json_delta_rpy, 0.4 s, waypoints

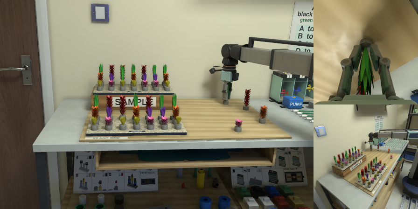R 319 -748 48, 0 0 -100, -70 -71 0, 23. Base. Camera 836 690 445, -11 -95 -29, -99 11 3

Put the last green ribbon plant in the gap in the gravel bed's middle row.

{"arm": {"position": {"x": 6.5, "y": 5.1, "z": 23.5}, "grip": 0.18}, "base": {"forward": -0.2, "left": 0.0, "turn_left": 0.0}}
